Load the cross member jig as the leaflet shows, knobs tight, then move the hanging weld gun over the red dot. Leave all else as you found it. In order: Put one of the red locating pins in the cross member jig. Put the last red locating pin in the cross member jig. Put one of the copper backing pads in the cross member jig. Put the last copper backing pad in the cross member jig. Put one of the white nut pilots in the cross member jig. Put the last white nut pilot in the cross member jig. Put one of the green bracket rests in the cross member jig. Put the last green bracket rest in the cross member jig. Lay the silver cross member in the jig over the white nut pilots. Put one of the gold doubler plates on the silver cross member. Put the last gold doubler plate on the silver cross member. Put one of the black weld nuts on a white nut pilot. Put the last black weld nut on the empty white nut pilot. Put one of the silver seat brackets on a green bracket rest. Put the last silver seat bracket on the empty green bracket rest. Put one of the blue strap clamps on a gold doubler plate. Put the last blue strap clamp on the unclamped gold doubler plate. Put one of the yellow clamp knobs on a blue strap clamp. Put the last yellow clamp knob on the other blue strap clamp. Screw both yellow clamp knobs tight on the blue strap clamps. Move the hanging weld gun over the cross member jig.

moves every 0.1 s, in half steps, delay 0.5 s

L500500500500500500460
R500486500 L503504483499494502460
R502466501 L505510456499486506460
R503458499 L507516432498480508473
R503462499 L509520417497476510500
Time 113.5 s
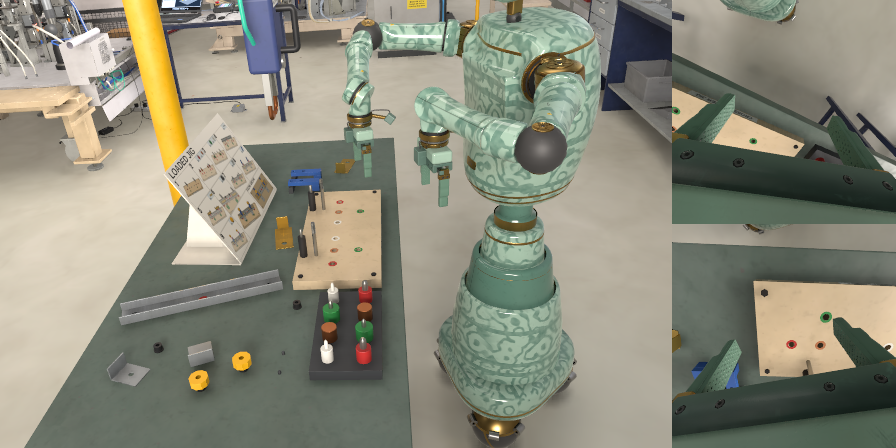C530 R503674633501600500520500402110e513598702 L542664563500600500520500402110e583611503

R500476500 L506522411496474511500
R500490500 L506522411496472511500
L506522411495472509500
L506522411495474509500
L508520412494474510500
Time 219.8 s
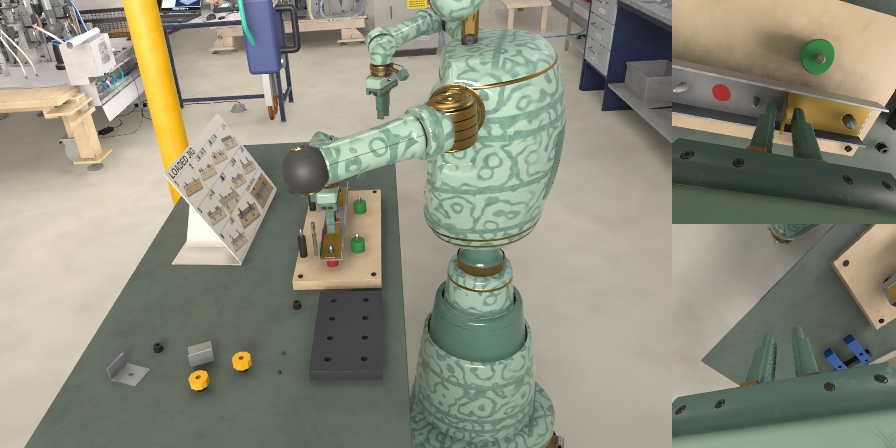C530 R521654677500600500445500417020e577592721 L479688571501600500492500400020e473612502

L462516403498472499500
L462534408498474499500
L462544408498474499500
L462548410499474502500
L465548414499474502500
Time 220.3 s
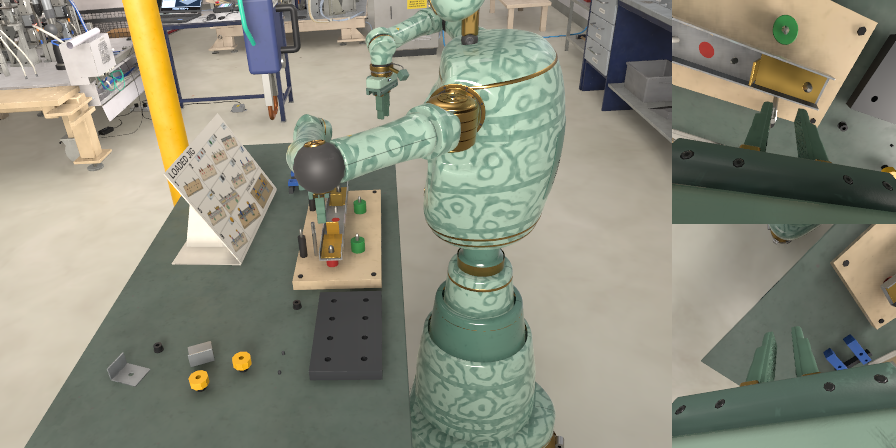C530 R521654677500600500445500417020e577592721 L473673556500600501508501400028e480605487

L467546418499476502500
L475536436499482502500
L483522458499488502500
L492510479
L499502495500498500500
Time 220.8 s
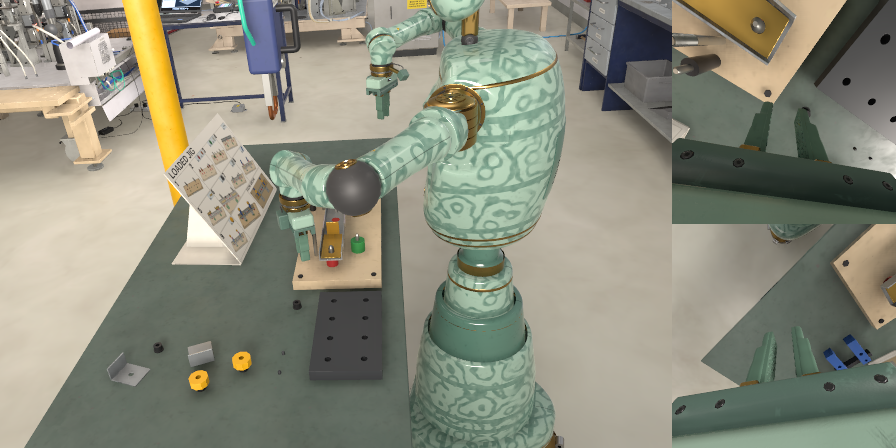C530 R521654677500600500445500417020e577592722 L462683530501600500532500405028e495608471

hold
hold
hold
hold
hold
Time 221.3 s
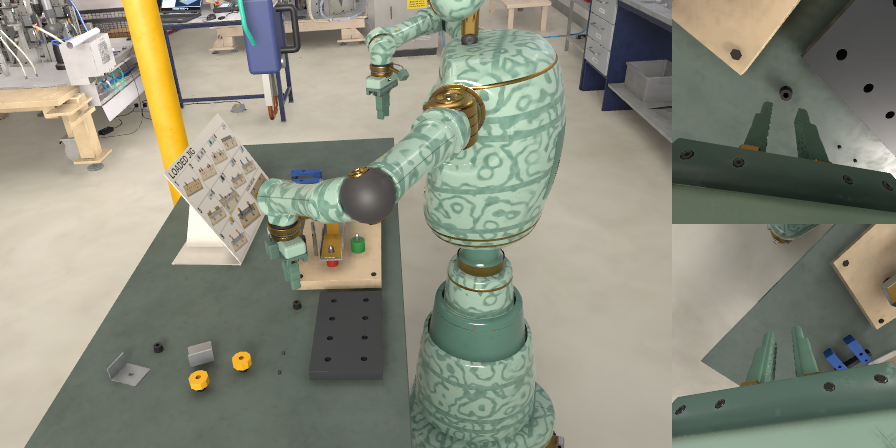C530 R521654677500600500445500417020e577592721 L457691518500600500544500410028e501609466

L499498502
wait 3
L504524498499500502503
L506546494
L505550496
L501546498
L500540500
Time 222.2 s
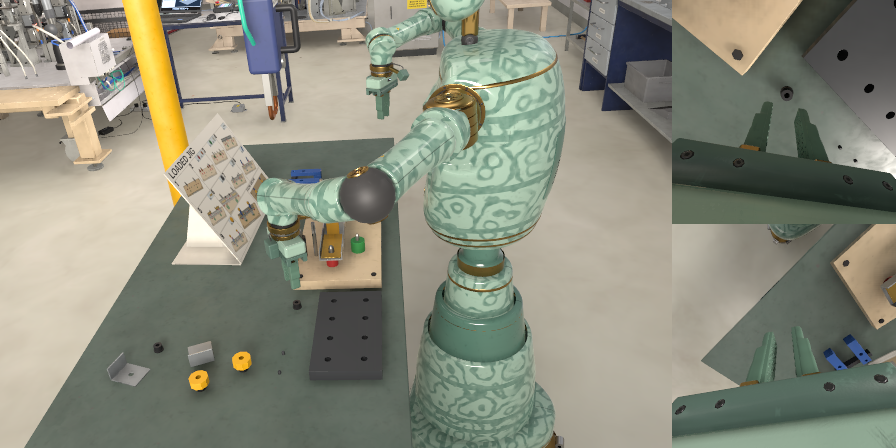C530 R521654677500600500445500417020e577592721 L457690518500600500544500410028e501609466

L501534498
L503520499
L502506501
hold
hold
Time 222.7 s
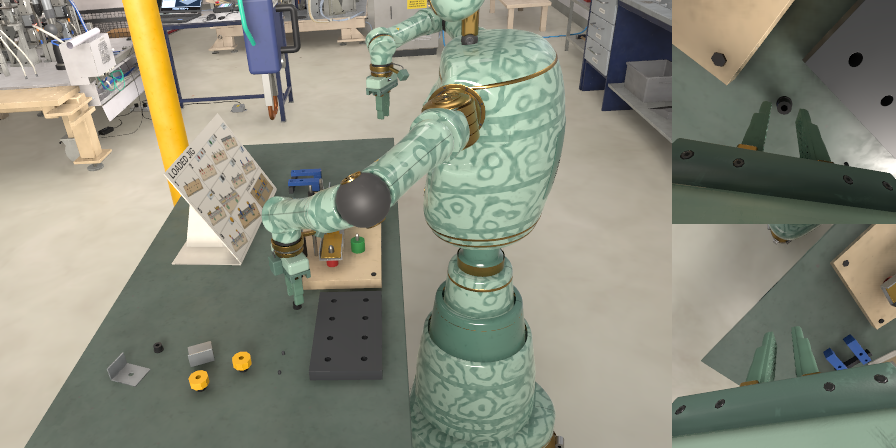C530 R521654677500600500445500417020e577592721 L458702517500600500544500410031e499612468

L500500500500498500469
hold
hold
L501498498
hold
hold
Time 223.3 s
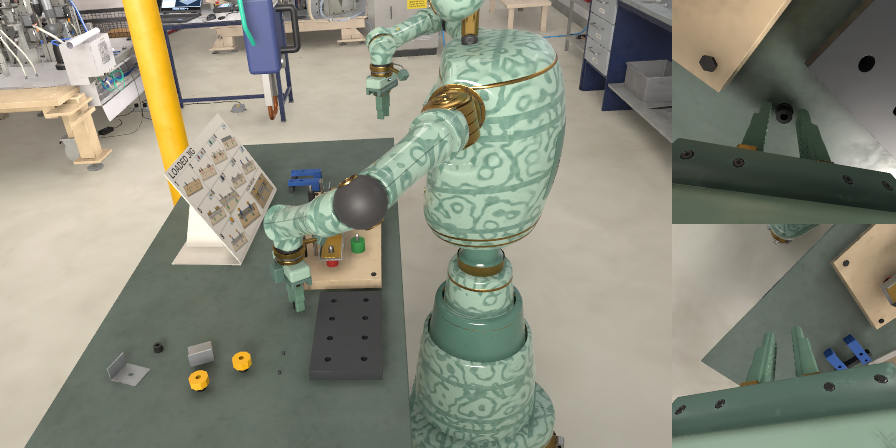C530 R521654677500600500445500417020e577592721 L458706517500600500544500410031e498614469

hold
L500474500
L500450500
L502436501
L503436499
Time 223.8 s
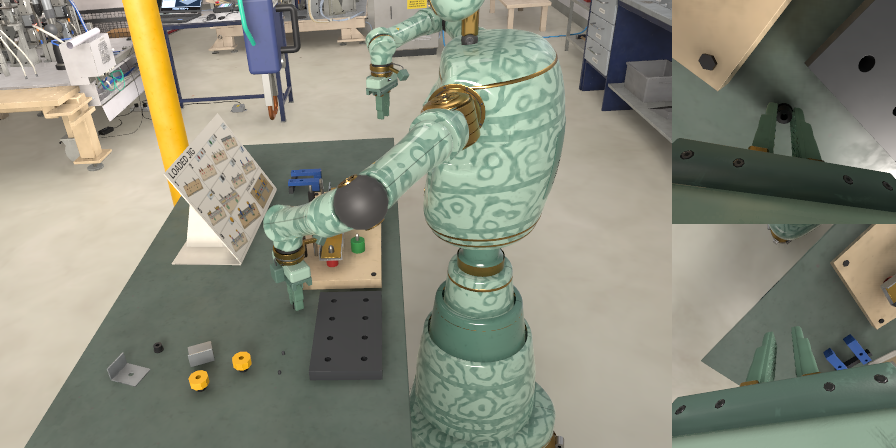C530 R521654677500600500445500417020e577592721 L458706517500600500544500410017e498614469

L503446499498502499500
L500462500
L500480500
hold
hold
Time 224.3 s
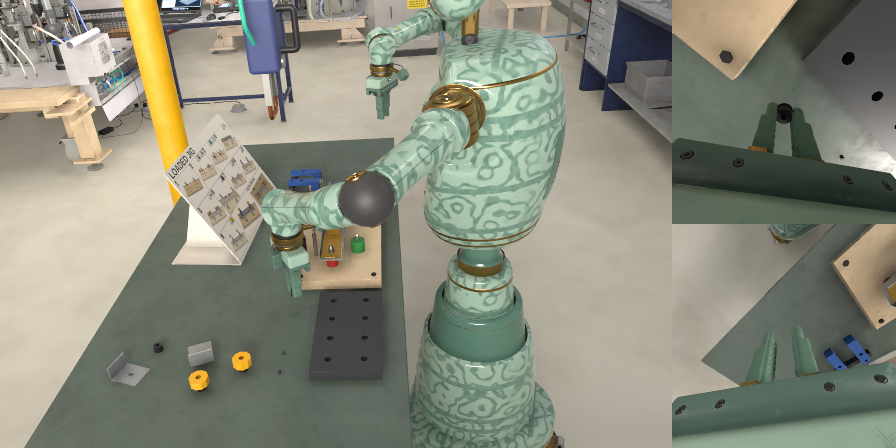C530 R521654677500600500445500417020e577592721 L458695517499600500545500410017e500611467

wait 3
B499504495
B498511487
B497519478
B497526469
B496532462
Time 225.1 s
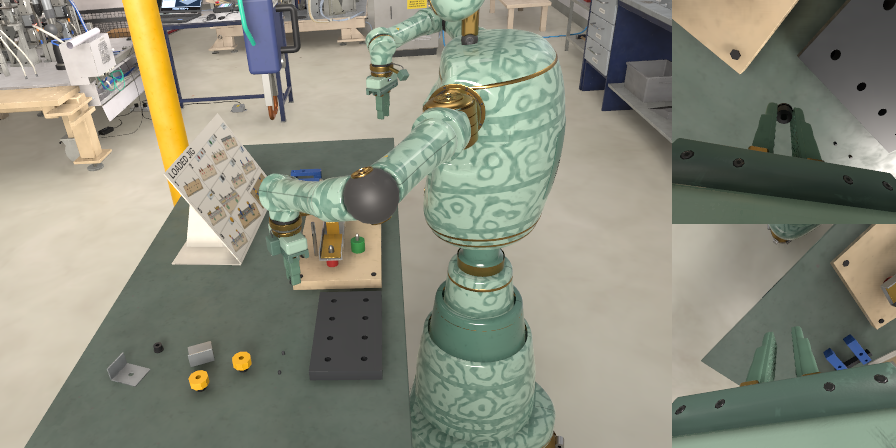C530 R521654677500600500445500417020e577592721 L458688517500600499544499410017e502609465

B495538455
B495541450
B494545446
B494547445
B494548443
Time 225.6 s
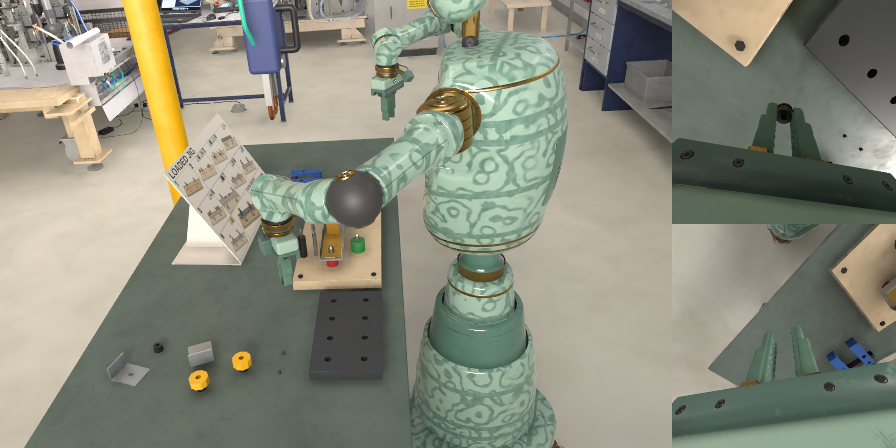C530 R525654672500600500439500420020e585592713 L452688517500600499538499407017e493609463

B494547444
B495545447
B495541452
B495536457
B496531463
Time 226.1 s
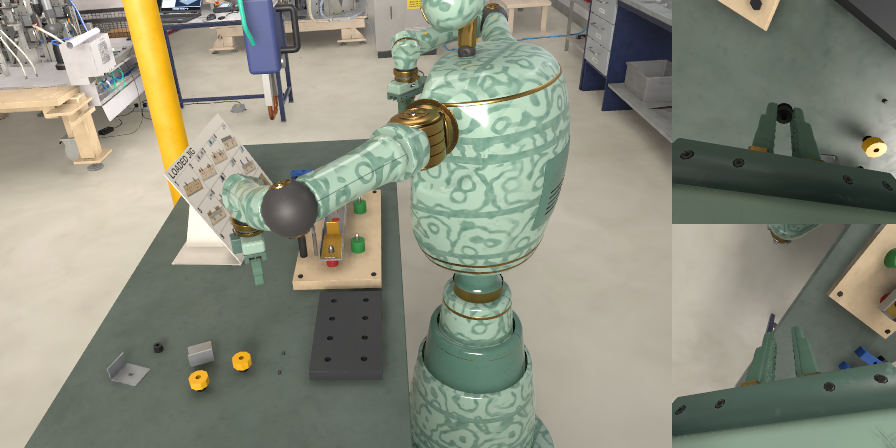C530 R538654658500600500425500434020e604592687 L436688520500600499519499402017e466609458

B496524471
B497516481
B499509490
hold
hold
